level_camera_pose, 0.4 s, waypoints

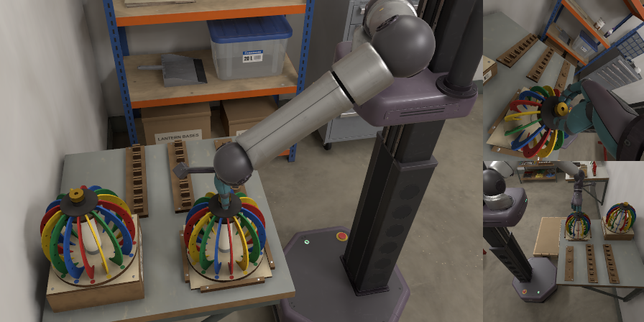R -28 780 734, 1 100 -1, -8 1 100, 35, tips 15 21 124, 24 72 125, 6 72 126, -10 41 63, -22 40 57. Base. Camera 991, 1 67 74, 100 -1 0
R493695433501600499492501600035t500500500i500500500m500500500r500500500l500500500 B500500500

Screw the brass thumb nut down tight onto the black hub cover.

R493695434500600500414500551035r500499502l500500501
